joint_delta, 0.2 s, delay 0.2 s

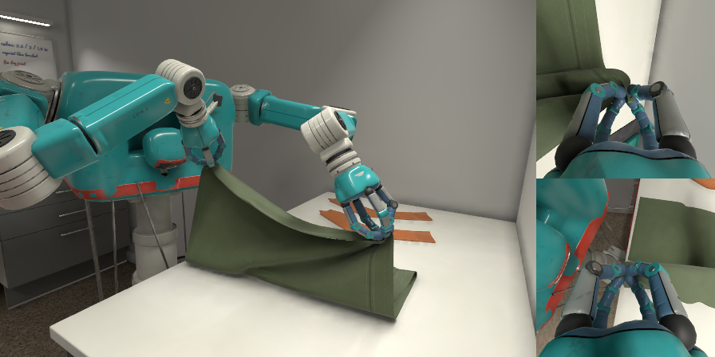R joints 68 22 -47 115 100 -84 121, 253 49 1053, -41 49 -77, 81 -19 -55, 3, tips 0 -9 120, 8 0 119, 0 7 119, -11 0 119. L joints 73 39 -65 86 45 -83 -56, 625 191 960, 56 17 -81, 33 85 41, 6, tips 0 11 120, 8 0 118, 0 -9 119, -8 0 119. Torso joints 452. Base. Camera 938 -322 1177, -76 61 -21, 62 78 2

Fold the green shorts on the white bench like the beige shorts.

R500427492453485551484497t500519487i473500477m500474479r528500479 L476554500566475506515494t500481486i475500481m500527478r526500478 B500500500
